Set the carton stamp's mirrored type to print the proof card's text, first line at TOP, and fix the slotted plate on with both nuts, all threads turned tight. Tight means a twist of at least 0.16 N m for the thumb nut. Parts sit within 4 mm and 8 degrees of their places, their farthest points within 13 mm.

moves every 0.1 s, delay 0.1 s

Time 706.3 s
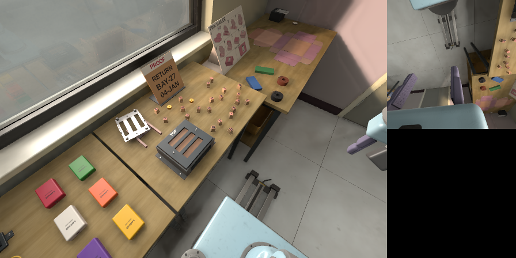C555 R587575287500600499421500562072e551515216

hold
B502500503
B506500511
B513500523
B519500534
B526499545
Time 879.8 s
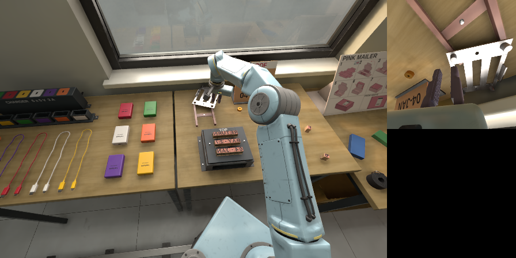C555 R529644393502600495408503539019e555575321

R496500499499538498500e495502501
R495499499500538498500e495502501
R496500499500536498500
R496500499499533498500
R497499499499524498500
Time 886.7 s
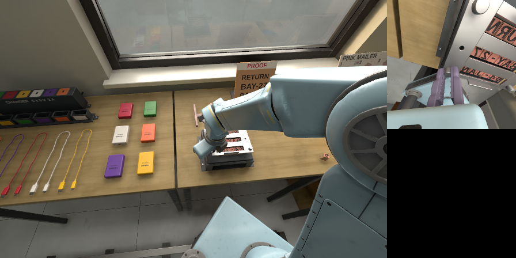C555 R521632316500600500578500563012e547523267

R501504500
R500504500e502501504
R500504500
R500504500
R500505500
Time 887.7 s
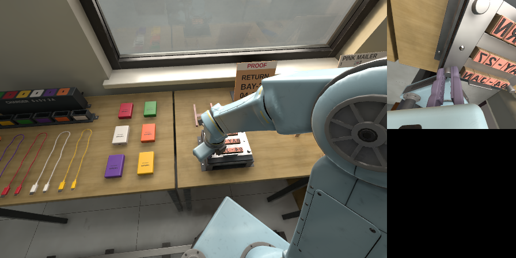C555 R521638316501600500578499563012e546525271

Re494501499
R500501500
hold
R500502500e494500499
hold
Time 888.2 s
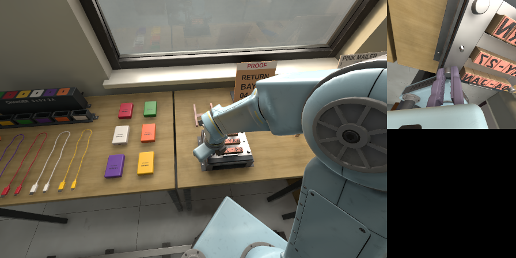C555 R521639316501600500578500563012e544525271

hold
hold
R500502500500500500510
R500502500500500500508
hold
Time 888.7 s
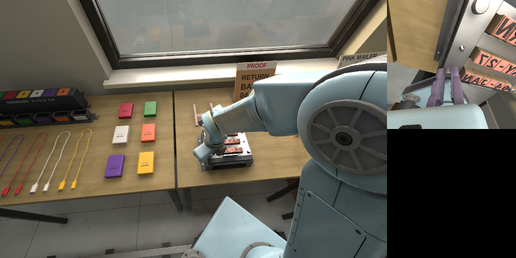C555 R521639316501600500578500563014e543525270

hold
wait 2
R501500500
R501498500
R501492500
R501486502
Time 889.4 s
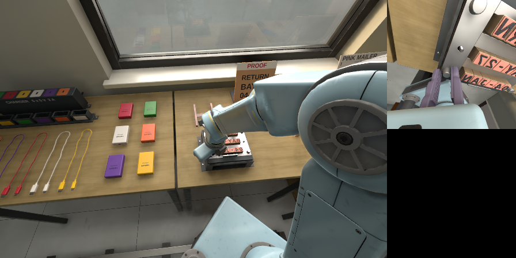C555 R521639316501600499578500563020e543525270

R504482509500496500500
R509482518500490500500
R517489530500483500500
R522497542500477500503
R527501552500472500500
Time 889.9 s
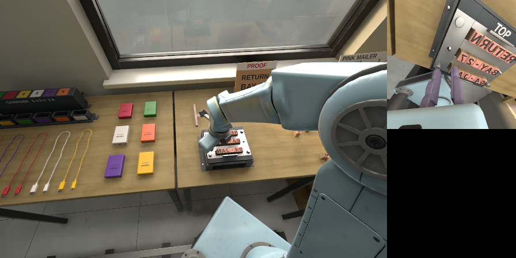C555 R525631324501600500568500573020e547524270

R530501555500470499505
R531501558500468499500
R531501558500468500500
R531500558500468500500
R530500556500468500503
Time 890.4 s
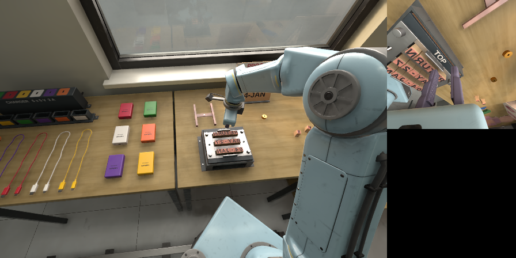C555 R543631357500600499513501599025e559538292

R530501558500467500500
R530503557501468500500
R526510549501473500500e518542533
R521518540501478500500
R514531527501485500500
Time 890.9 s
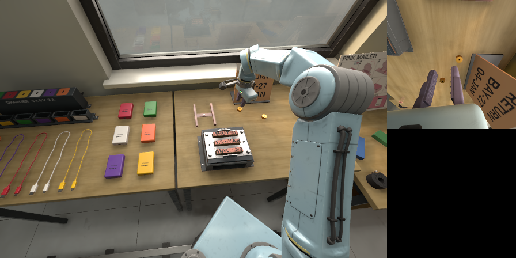C555 R558633386500600499458500591028e569559311

R506538513501492500500
R500532504
R499521501
R499510500
hold
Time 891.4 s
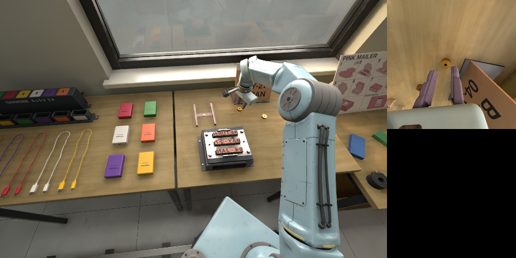C555 R561648391500600500448500586028e571568316

hold
hold
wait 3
R500503501
R500506501
R500510500
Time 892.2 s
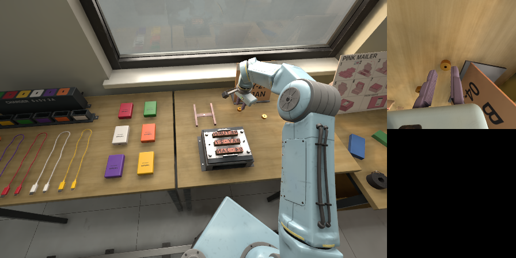C555 R560649392500600500449499586028e571569317

R500512500
R501512500
R501510500500500499488
R501505498
R501502498
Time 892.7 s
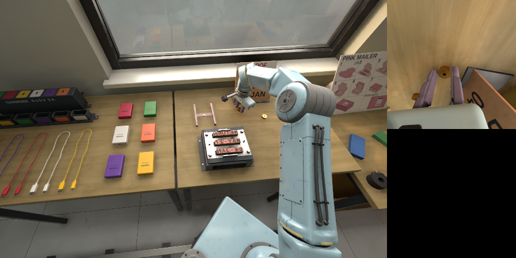C555 R561655392500600500449500586022e570571318

R502501498
hold
hold
R500501500500500500490
hold
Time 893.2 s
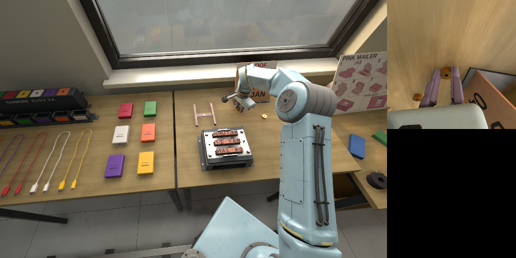C555 R561655391500600500449500586021e571570317

hold
hold
hold
R499494500
R499485499
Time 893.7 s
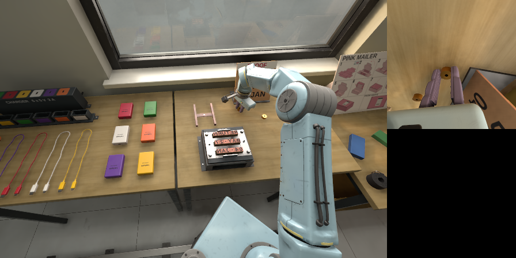C555 R561655391500600500449500586020e571570317

R497471496500499500500
R494460492500498500500
R486454481500497500500
R478457469499495500500e496459472
R471469459499494500500e495459469
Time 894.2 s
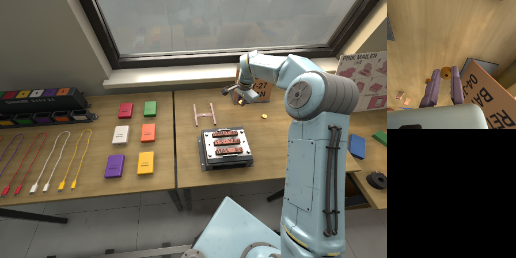C555 R557636384501600501446500584020e569559311

R466482453499493500500e492462468
R462492449499492500500
R462497448500492500500
R463500448500492500500
R463500448499492500500
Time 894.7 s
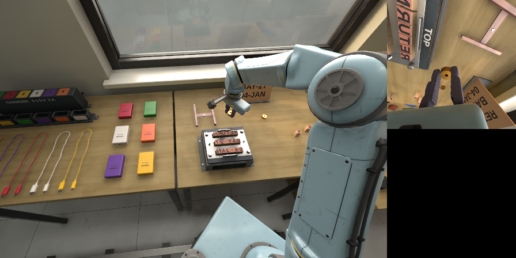C555 R538629358501600501434500576020e564539294

R463500449499492500500
R464500450499492500500
R469499457499493500500
R477500467500495500500
R485504479500497500500
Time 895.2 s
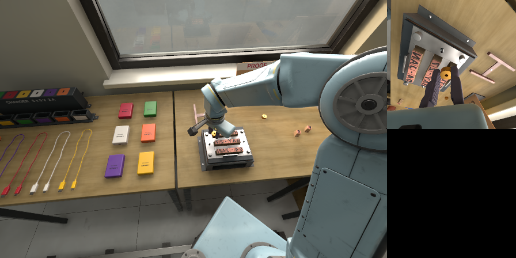C555 R520630332502600500425501566020e556529281

R492506489
R497505497499499500500
hold
hold
hold
hold
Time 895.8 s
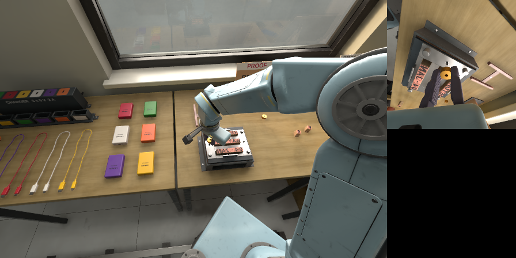C555 R517631328502600499423502564020e553528279

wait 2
R500503499501500501500
R500505499502500501500
R500506499
R499507499
R500507500
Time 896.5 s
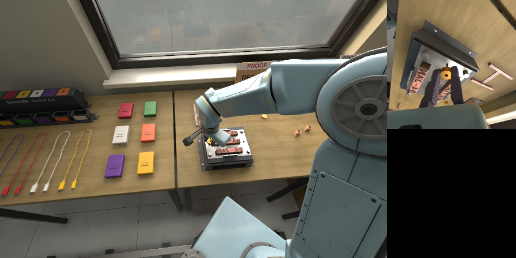C555 R517634328501600501423500564020e553528279

R500505500
R501503500
R501503501
R501503501
R500503500
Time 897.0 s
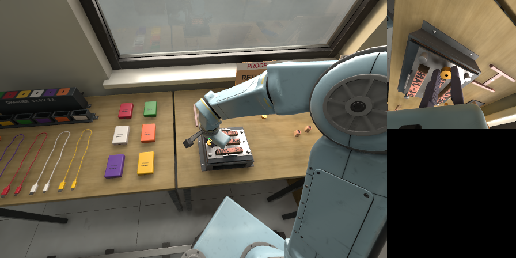C555 R517636328501600501423500564020e553529281

hold
hold
hold
R500501500
R501501500500503501500
R501502502500519501500e499501501
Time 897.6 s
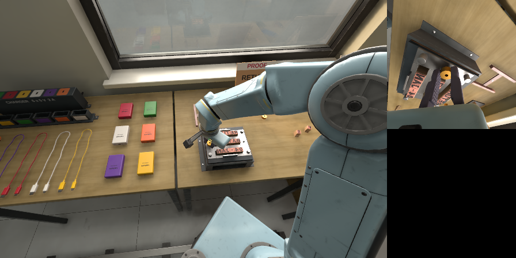C555 R517637328501600501423500564020e553530281

R503502503500537500500
R504502503500550500500
R505502503500557500500
R506502502500559501500
R506501501500559501500
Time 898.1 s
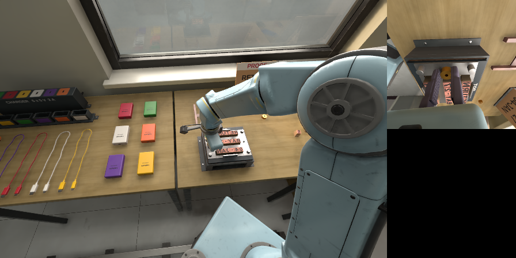C555 R518637329501600500482500598020e548529280

R506501500500555500500e490499496
R505501499500545500500
R504501499500527500500
hold
hold
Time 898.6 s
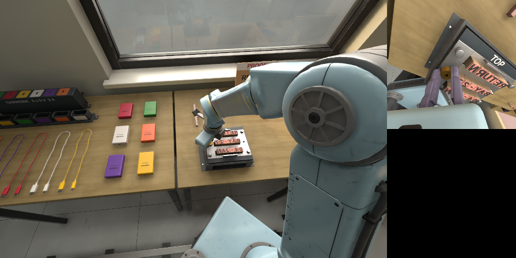C555 R520637330501600500563500578020e543528278

hold
R501501500500500500510
R502501501500497500506
R500502502500481500500
R496502502500463500500
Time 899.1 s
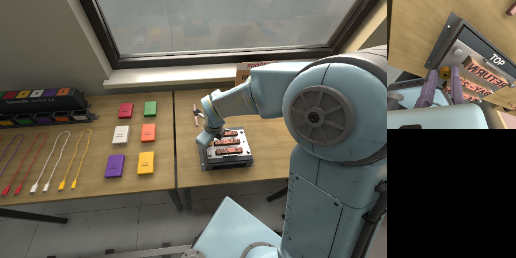C555 R521637330501600500560500580027e543529278

R494501501500450500500
R494501499500444500500
R494501498500442500500
R494501497500442500500
R495501496500446500500e515503507
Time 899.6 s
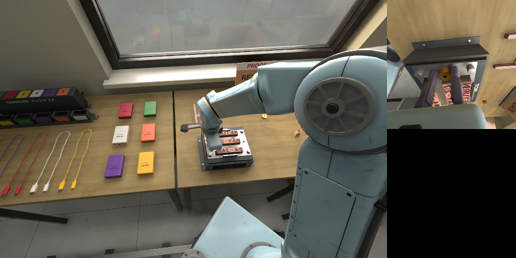C555 R517638329500600500457500590027e550530281

R497501496500455500492
R499501497500474500500
R500501498500494500500
R501500501500517500500
R503500502500537500494
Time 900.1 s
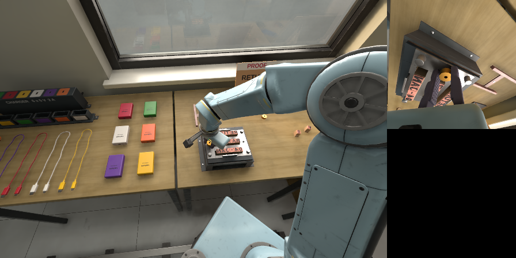C555 R517638328500600500426500567021e554531283

R504500503500550500500
R505500503500557501500
R506500502500560501500
R506500502500558501500e490498495
R506500501500552500500e492499495
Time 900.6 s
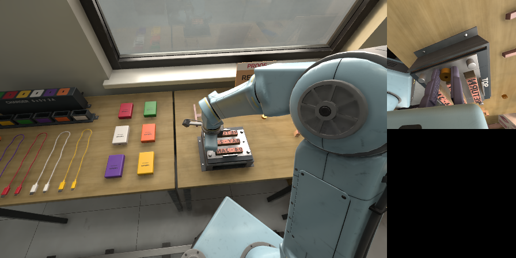C555 R519638330500600500516500599021e547529280

R505500500500545500510
R504500500500527501506
R502500501500506501500
R499500502500482500500
R495500501500463499500
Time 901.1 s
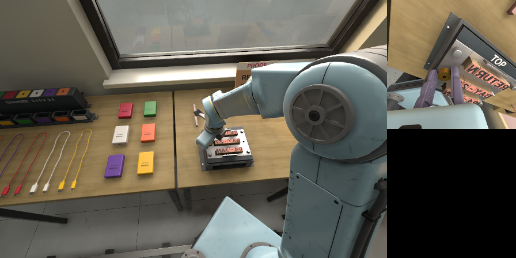C555 R521638330500600500560500580027e544529278

R494500500500450499500
R494500500500443500500
R494500498500441500500
R494500497500442500500
R495500496500447500500
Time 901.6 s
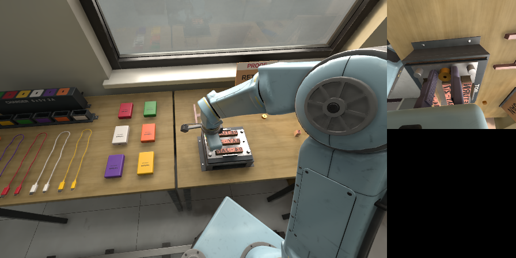C555 R518638330500600500466500594027e549530281

R497500496500455500492
R499500496500473500500
R500500498500495500500
R502500501500518500492e498499500
R503500502500537500500
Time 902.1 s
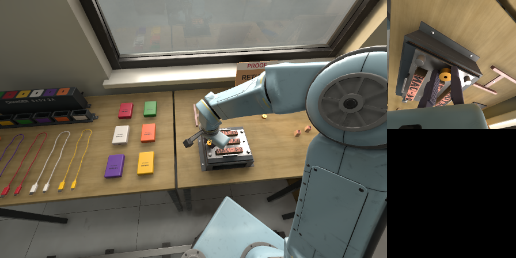C555 R517638328500600500426500568022e553530282

R504500503500550500500
R505500503500556500504
R506500502500559500500
R506500501500559500500e489498494
R506500500500555500500
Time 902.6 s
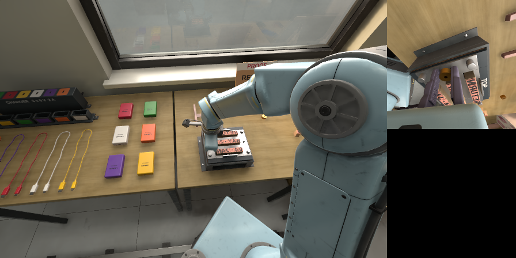C555 R519638330500600500514500599022e547529280

R505500500500546501510
R504500500500527501505
R502500501500506500500
R499500502500483499500
R496500501500463500500
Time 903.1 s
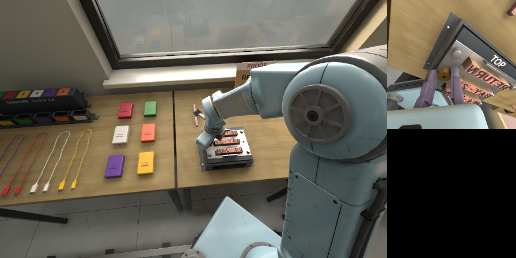C555 R521638330500600500560500580027e544529278

R494500500500451500500
R493500499500444500500
R493500498500440500500
R495500497500442500500
R496500496500447500500
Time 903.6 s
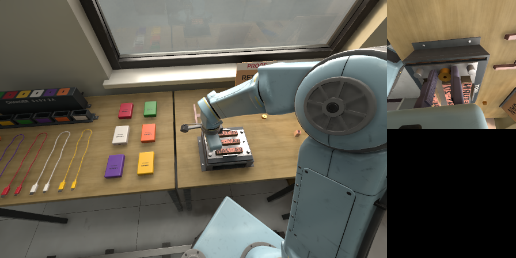C555 R518638330500600500466500594027e549530281

R496500496500455500491e513503505
R499500497500474500500e509502503
R501500498500494500500
R502500501500517500500
R503500503500537500492
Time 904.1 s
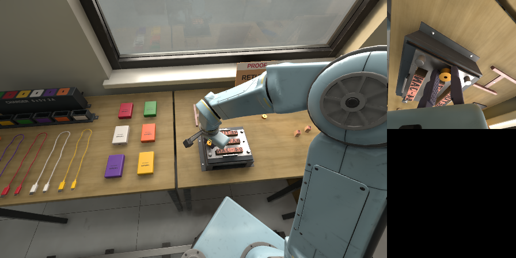C555 R517638328500600500430500572022e553530283

R504500503500550500500
R505500503500558500500
R506500502500559500504
R506500501500559500500e489498495
R506500500500554500500
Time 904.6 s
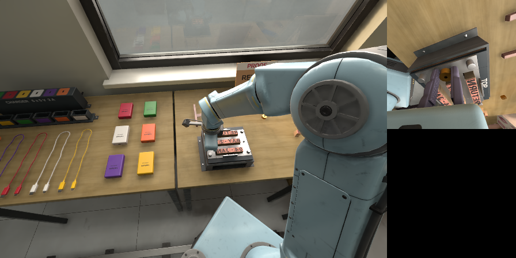C555 R519638330500600500515500599022e547529280

R505500499500545500510
R504500500500527500504
R502500501500507500500
R499500502500483500500
R496500501500463500500
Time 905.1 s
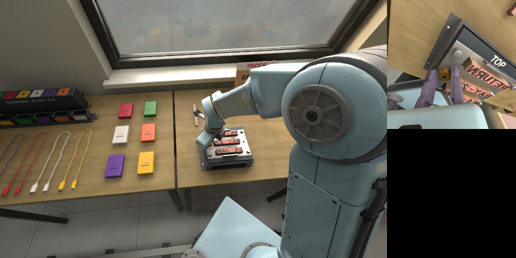C555 R521638330500600500559500580026e543529278

R494500500500451500500
R493500499500444500500
R494500498500442500500
R494500497500441500500
R495500496500446499500e514503506
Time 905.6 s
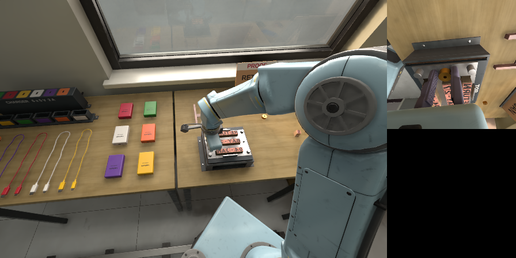C555 R518638330500600500467500594026e549530281

R497500496500455499492
R499500497500474500500
R500500498500495500500
R501500501500518500494
R503500503500537500500
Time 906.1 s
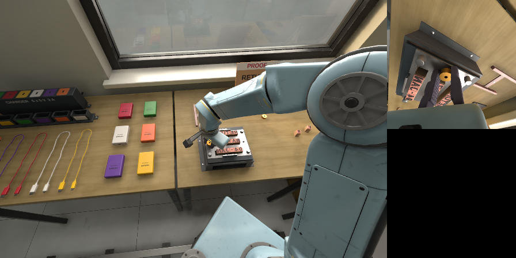C555 R517638328500600500426500568021e554531283

R504500503500550500500
R505500503500557501500
R506500502500559501500
R506500501500558500500
R506500500500553500500e491498495
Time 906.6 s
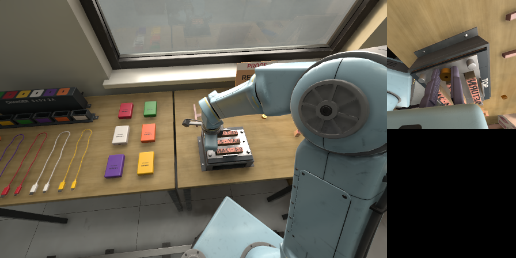C555 R519638330500600500515500599021e547529280

R505500500500545500500
R504500500500527500500
hold
hold
hold
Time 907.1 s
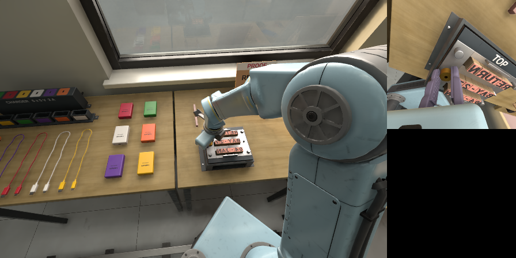C555 R521638330500600500564500577021e543529278

R501500501500499500510
R502500502500496500506
R499500502500481500500
R496500501500463500500
R494500500500450500500
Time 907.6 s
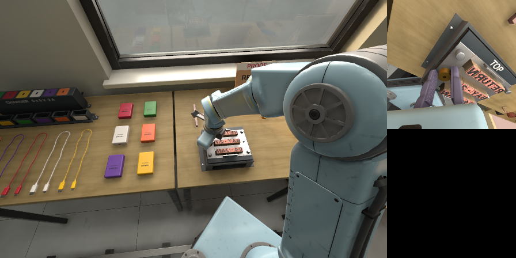C555 R520638330500600500548500588027e544529279

R493500499500444500500
R493500498500442500500
R494500497500442500500
R496500496500448500500
R497500496500456500492e513502505
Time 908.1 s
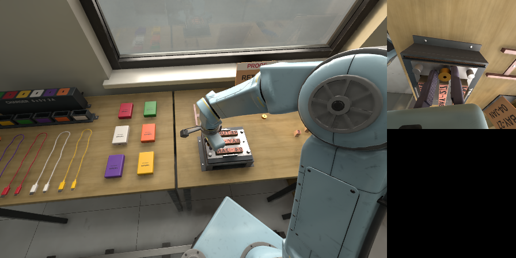C555 R517638329500600500448500585027e550530282

R499500497501473500500e509501503
R501500499501494500500
R502500501500518500494
R503500503500537500500
R504500503500550500500
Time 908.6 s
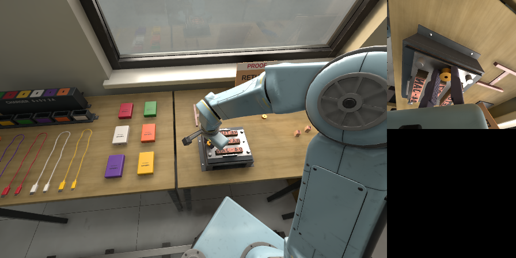C555 R517638329500600500436500577021e553531283

R505500503500557500500
R506500502500559500500
R506500502500559500500
R506500501500554500500e491499495
R505500500500546501510
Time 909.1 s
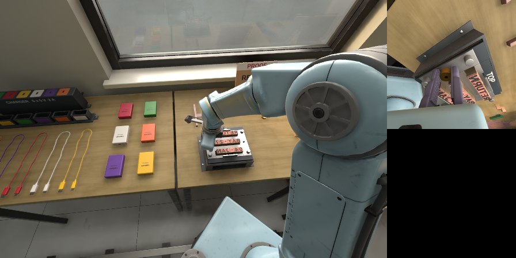C555 R520638330500600500535500594021e545529280

R504500500500527501506
R503500501500506500500
R499500502500482500500
R496500501500463500500
R494500500500450499500
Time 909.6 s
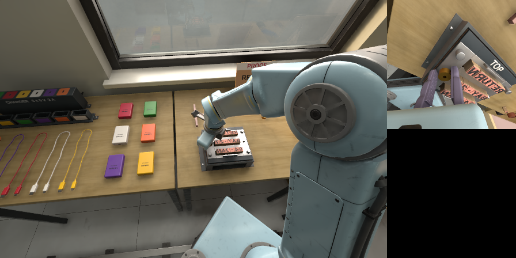C555 R520638330500600500548500588027e545529279

R493500499500444499500
R493500499500441500500
R495500497500441500500
R496500496500446500500
R496500495500456500492
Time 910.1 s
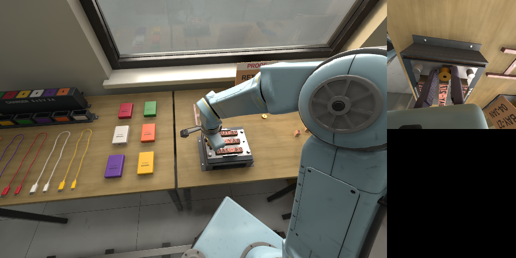C555 R517638329500600500447500585027e550530282

R498500497500474500500e509502503
R501500498500494500500
R502500501500517500493
R503500503500537500500
R504500504500550500500
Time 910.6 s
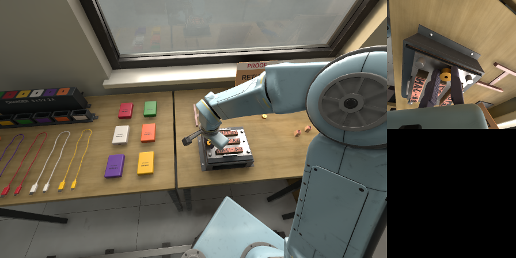C555 R517638328500600500436500577021e553530283

R505500504500557500505
R506500503500560500500
R507500501500560500500
R507500500500553500500e491497495
R506500500500546501510e494498496
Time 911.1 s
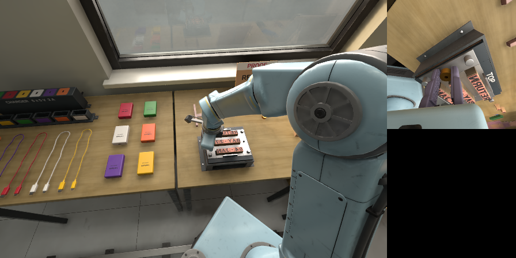C555 R520638330500600500543500590021e545529279

R505500500500528500506e496499497
R502500501500507500500
R498500502500483500500
R496500501500463500500
R494500500500450500500
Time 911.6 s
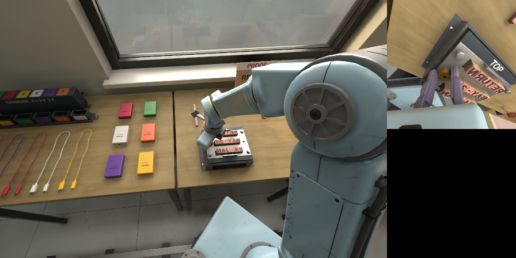C555 R520638330500600500548500588027e544529279

R494500500500443500500
R494500498500442500500
R494500496500442500500
R495500496500447500500
R496500496500455500492
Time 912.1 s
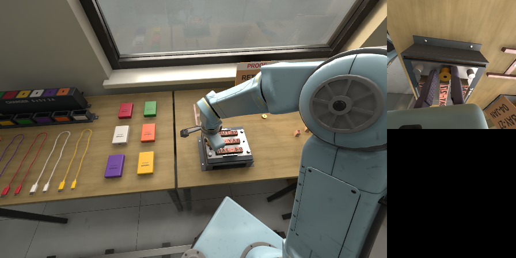C555 R517638329500600500448500585027e551530282

R499500497500473500500
R501500498501494500500
R502500501501518500492e498499499
R503500503500537500500
R504500504499550500500
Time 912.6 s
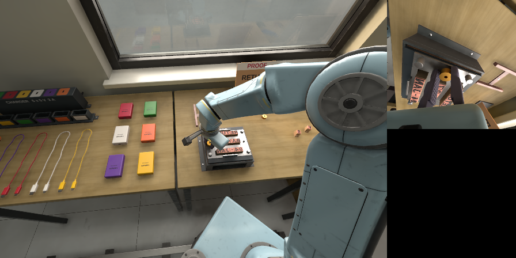C555 R517638329500600500436500577022e553530283

R505500503500557500504
R506500502500560500500
R507500501500559500500
R506500500500554500500
R505500499500544500510e493499495
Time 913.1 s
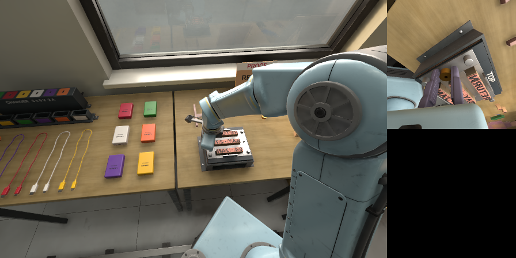C555 R520638330500600500535500594022e546529280

R504500500500527500505
R502500501500507500500
R499500501500482500500
R496500501500463500500
R495500501500451500500
